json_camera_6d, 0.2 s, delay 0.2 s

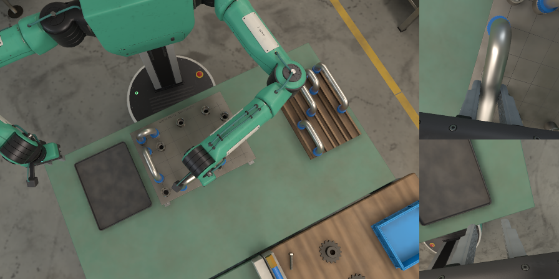R -535 72 1063, 0 23 97, -95 29 -7, 35. L -28 110 1046, 1 23 97, -55 -81 20, 24. Base. Camera 2081, -1 -24 -97
{"right": {"position": [-0.535, 0.072, 1.063], "rotation": [0.299, 0.930, -0.215, -0.954, 0.291, -0.066], "gripper": 0.035}, "left": {"position": [-0.028, 0.110, 1.046], "rotation": [-0.834, 0.538, -0.123, -0.552, -0.810, 0.197], "gripper": 0.024}, "base": [0.000, 0.000, 0.000]}

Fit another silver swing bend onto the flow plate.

{"right": {"position": [-0.535, 0.072, 1.062], "rotation": [0.299, 0.929, -0.216, -0.954, 0.291, -0.066], "gripper": 0.035}, "left": {"position": [-0.090, 0.136, 1.046], "rotation": [-0.896, 0.432, -0.103, -0.444, -0.871, 0.209], "gripper": 0.001}, "base": [0.000, 0.000, 0.000]}
